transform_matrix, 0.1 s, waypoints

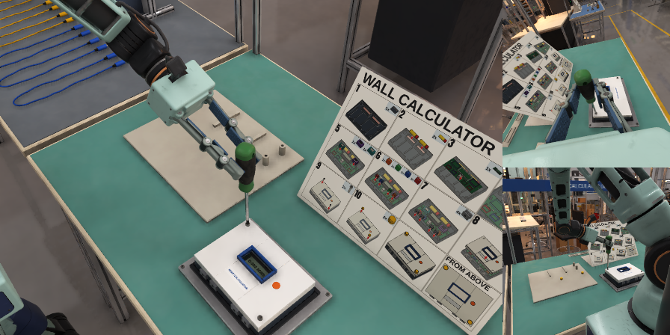R 485 -150 221, 13 -88 -46, -99 -15 1, 32. Base. Camera 140 -582 790, 44 52 -73, 76 -65 0
matrix: 0.079 -0.989 0.127 0.485 -0.455 -0.150 -0.878 -0.150 0.887 0.012 -0.462 0.221; gripper: 0.032
base: 0.000 0.000 0.000

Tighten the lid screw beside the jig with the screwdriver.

matrix: -0.023 -0.998 -0.064 0.486 -0.463 0.067 -0.884 -0.150 0.886 0.009 -0.464 0.219; gripper: 0.000
